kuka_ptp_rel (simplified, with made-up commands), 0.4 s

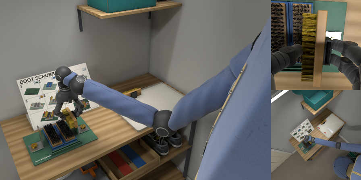R joints 35 -1 -17 79 8 -107 120, 931 -107 137, 12 -9 -99, -38 -92 3, 47, tips 0 -35 176, 15 35 178, -15 34 178. Torso joints 926. Base. Camera 83 538 901, 48 -71 -52, -83 -56 1

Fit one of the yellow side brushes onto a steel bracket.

PTP_REL {A1 -0.90, A2 -0.04, A3 -0.10, A4 -1.67, A5 0.42, A6 2.54, A7 -0.28}
GRIP(31.7)
SET_thumb({thumb_x 0.0, thumb_y -0.8, thumb_z 1.0})
SET_index({index_x 0.0, index_y -1.2, index_z -0.1})
